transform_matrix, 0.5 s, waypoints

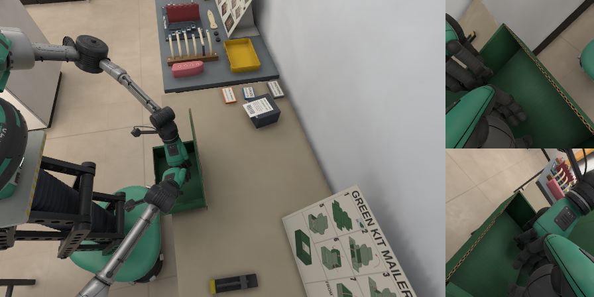R 440 -61 888, 24 -2 -97, -1 100 -3, 21, tips 15 29 124, 21 65 125, 4 65 125, -12 66 122, -27 68 109. L 441 62 846, 13 24 -96, -3 97 23, 22, tips 15 -28 124, 21 -65 126, 4 -65 125, -13 -66 121, -28 -68 109. Base. Camera 515 -366 1645, 12 49 -86, 98 -20 2
right matrix: -0.970 -0.010 0.245 0.440 -0.017 1.000 -0.024 -0.061 -0.244 -0.027 -0.969 0.888; gripper: 0.021; thumb: 0.015 0.029 0.124; index: 0.021 0.065 0.125; middle: 0.004 0.065 0.125; ring: -0.012 0.066 0.122; little: -0.027 0.068 0.109
left matrix: -0.991 -0.028 0.130 0.441 0.004 0.972 0.236 0.062 -0.133 0.235 -0.963 0.846; gripper: 0.022; thumb: 0.015 -0.028 0.124; index: 0.021 -0.065 0.126; middle: 0.004 -0.065 0.125; ring: -0.013 -0.066 0.121; little: -0.028 -0.068 0.109
base: 0.000 0.000 0.000

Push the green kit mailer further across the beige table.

right matrix: -0.906 -0.009 0.424 0.460 -0.008 1.000 0.005 -0.056 -0.424 0.001 -0.906 0.829; middle: 0.004 0.064 0.125; ring: -0.012 0.067 0.122; little: -0.027 0.069 0.109
left matrix: -0.916 -0.012 0.401 0.453 -0.002 1.000 0.024 0.056 -0.401 0.021 -0.916 0.834; gripper: 0.023; index: 0.021 -0.066 0.125; middle: 0.004 -0.066 0.125
